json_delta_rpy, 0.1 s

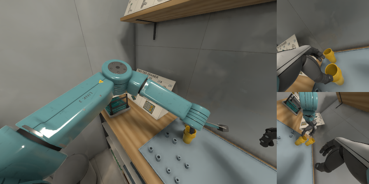R 520 -197 232, 34 4 -94, 71 64 28, 36, tips 15 21 124, 24 72 125, 6 72 126. L 610 14 126, 21 -15 -97, -94 -32 -15, 63, tips 15 -8 124, 24 -86 125, 6 -86 125. Base. Head 34 29. Camera 187 50 507, 73 48 -49, 55 -83 0

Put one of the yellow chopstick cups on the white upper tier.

{"right": {"grip": 0.37}, "left": {"position": {"x": -0.6, "y": -3.1, "z": -1.0}, "rotation": {"roll": 0.0, "pitch": 0.0, "yaw": -0.2}}}
